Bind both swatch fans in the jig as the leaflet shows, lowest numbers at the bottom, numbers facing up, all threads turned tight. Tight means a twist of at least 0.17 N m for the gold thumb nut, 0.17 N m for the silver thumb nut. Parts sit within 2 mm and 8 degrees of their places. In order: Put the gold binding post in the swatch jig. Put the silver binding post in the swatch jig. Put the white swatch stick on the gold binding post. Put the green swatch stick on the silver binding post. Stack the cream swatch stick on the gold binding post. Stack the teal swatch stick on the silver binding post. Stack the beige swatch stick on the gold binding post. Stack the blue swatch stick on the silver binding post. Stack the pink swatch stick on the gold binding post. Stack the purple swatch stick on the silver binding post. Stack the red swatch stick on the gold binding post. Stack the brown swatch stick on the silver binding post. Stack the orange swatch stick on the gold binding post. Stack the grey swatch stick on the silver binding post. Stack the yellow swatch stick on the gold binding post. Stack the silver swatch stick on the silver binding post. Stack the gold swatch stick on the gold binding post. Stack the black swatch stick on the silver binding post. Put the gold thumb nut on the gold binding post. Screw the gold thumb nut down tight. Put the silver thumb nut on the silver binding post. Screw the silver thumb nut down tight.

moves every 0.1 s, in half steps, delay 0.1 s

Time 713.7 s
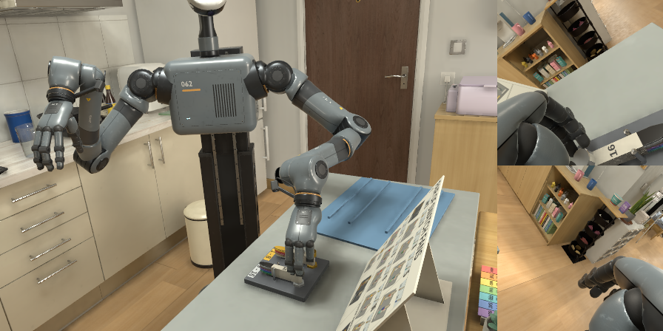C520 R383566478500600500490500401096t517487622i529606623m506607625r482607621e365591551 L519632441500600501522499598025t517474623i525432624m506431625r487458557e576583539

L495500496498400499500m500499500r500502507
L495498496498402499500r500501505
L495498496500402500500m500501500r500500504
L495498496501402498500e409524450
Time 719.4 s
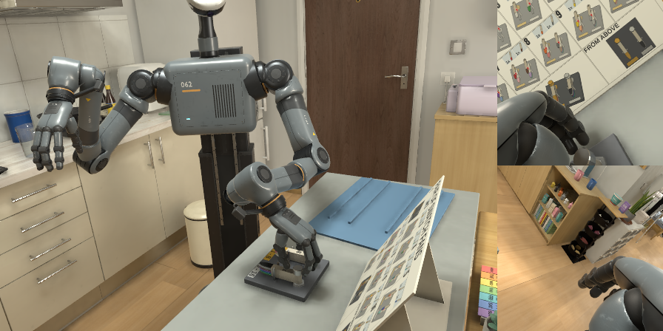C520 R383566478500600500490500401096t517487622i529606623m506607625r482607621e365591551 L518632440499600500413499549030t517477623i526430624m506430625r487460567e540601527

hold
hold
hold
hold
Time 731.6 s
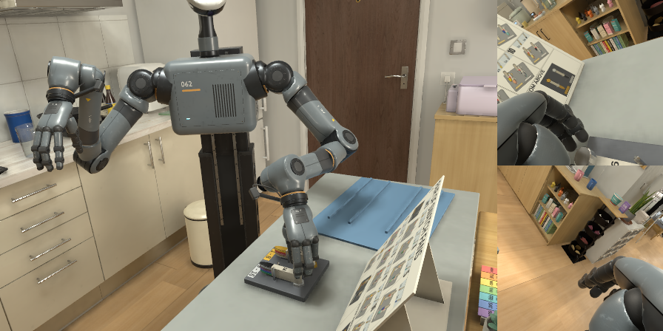C520 R383566478500600500490500401096t517487622i529606623m506607625r482607621e365591551 L518632441500600500481500598039t517482624i526425624m506425625r487460567e566593539

L499504497t500494500m500505500
Lt500495500i500504501m500505500
Lt500495500m500505500
Lt500495500i500505500m500505500
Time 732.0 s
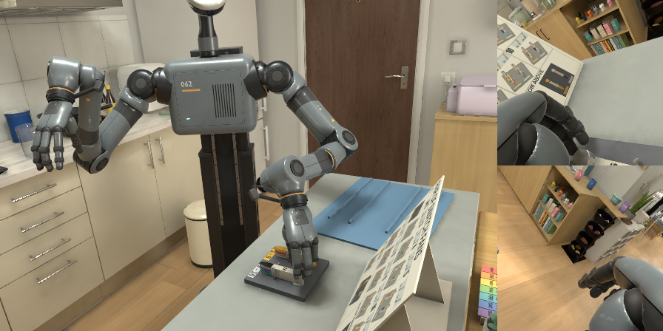C520 R383566478500600500490500401096t517487622i529606623m506607625r482607621e365591551 L518633440500600500481500598028t517475624i526430625m506431625r487460567e565593539

Lt500495500i499507500m500505500
L500502500t500495500i499507500m500501500
Lt500499500i499506500
L499502502t500492498i500504499m500504499
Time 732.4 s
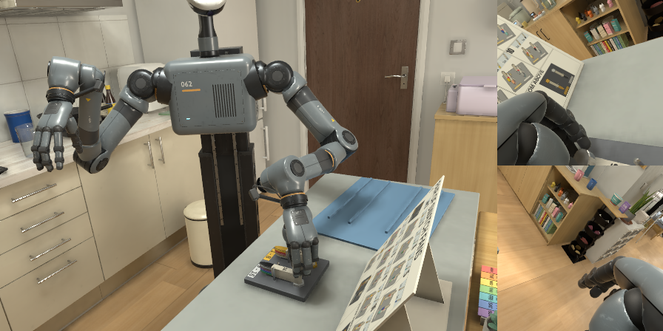C520 R383566478500600500490500401096t517487622i529606623m506607625r482607621e365591551 L518633440500600500481500598018t517470624i525436625m506435625r487460567e565593539

Lt502479493i499510496m500511496r500500497
Lt503471488i499514494m500515493
Lt504473489m500514494r500500497
Lt504473489i499514495m500514494r500500497
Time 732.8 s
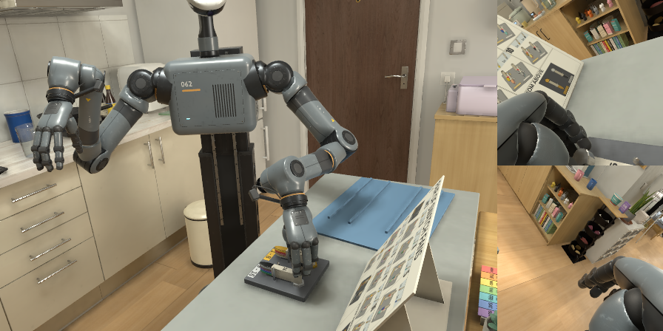C520 R383566478500600500490500401096t517487622i529606623m506607625r482607621e365591551 L518633440500600500481500598015t516468624i525438625m506436625r487460565e565593539

Lr500500497
Lr500500497
hold
Lr500500497
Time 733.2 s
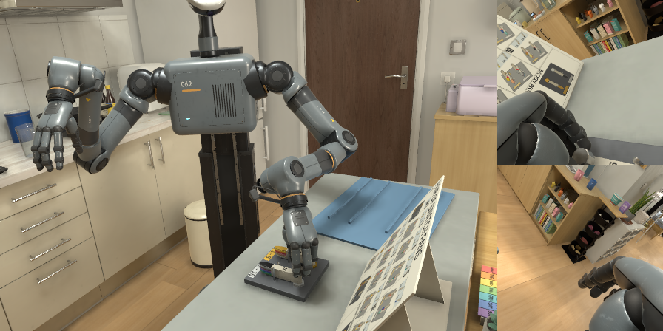C520 R383566478500600500490500401096t517487622i529606623m506607625r482607621e365591551 L518633440500600500481500598013t516467623i525438625m506437624r487460561e565593539

hold
L497498501
Lr500499498
hold
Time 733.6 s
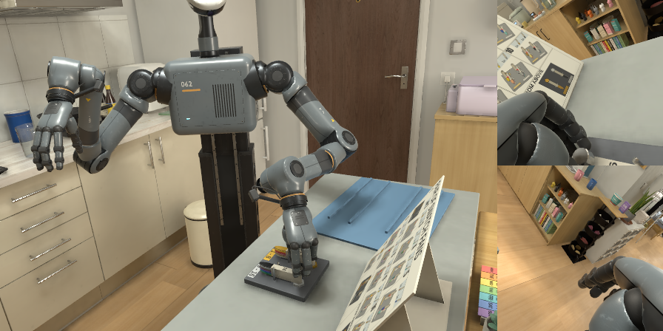C520 R383566477500600500490500401096t517487622i529606623m506607625r482607621e365591551 L518633440500600500481500598013t516467623i525438625m506437624r487460558e565593539

hold
L499498502500516500500r500498499
L499498502500532500500t505470487i499516494m500515493
L499498502500538500500t505469486i499518493m500516493
L499498502500534500500t504469486e528474498
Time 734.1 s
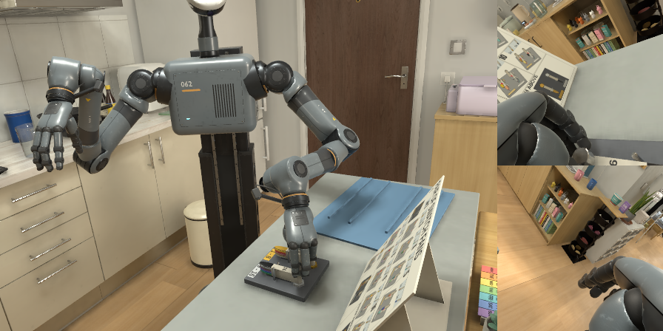C520 R383566477500600500490500401096t517487622i529606623m506607625r482607621e365591551 L518633440500600499493501600013t517467623i525438625m506437624r486457556e568592539

L497498501500522500500t505466484i498519493m500518492
Lt503472488i499516494m500515494
Lt503475490i499515495m500514495
Lt504471488i499517494m500515494
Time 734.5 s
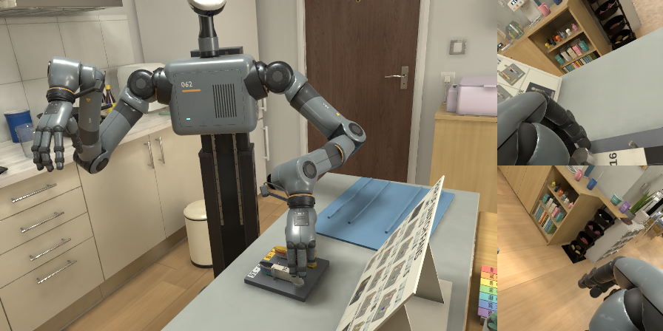C520 R383566477500600500490500401096t517487622i529606623m506607625r482607621e365591551 L518633440501600499510501600013t517467623i525438625m506437624r486457556e572588539

L499498502502502501500t505466484i498519493m500518492
L499498502502518501500t505464483i498521492m500519491
L499498502500536500500
L499498502500542500500
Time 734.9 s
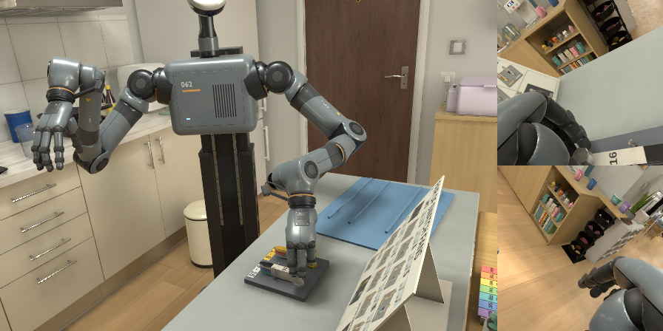C520 R383566477500600500490500401096t517487622i529606623m506607625r482607621e365591551 L518633440500600500515500599013t517467623i525438625m506437624r486457556e573587539

L499498502500544500500
L499498502502544501500
L499498502502542501500
L499498502500526500500
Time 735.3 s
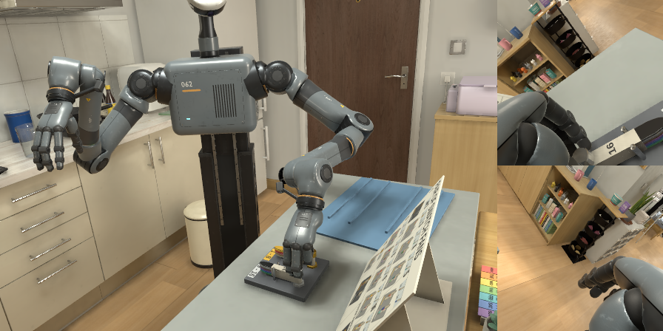C520 R383566478500600500490500401096t517487622i529606623m506607625r482607621e365591551 L518633440500600500546500589012t517467623i525438625m506437624r486457556e577580537

hold
hold
L501498503502514501500
L501498503502528501500
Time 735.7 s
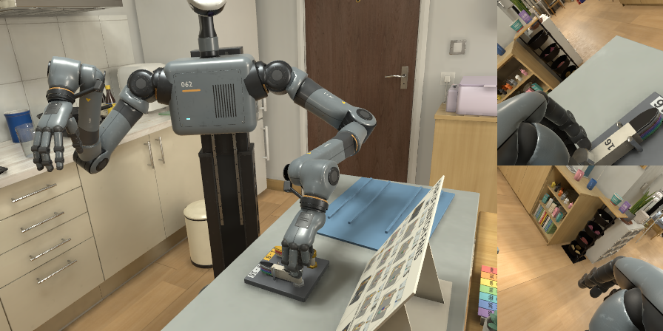C520 R383566477500600500490500401096t517487622i529606623m506607625r482607621e365591551 L518633440500600499556500583012t517467623i525438625m506437624r486457556e578577536

L499498502500534500500
L499498502500530500500
L499498502500520500500
hold
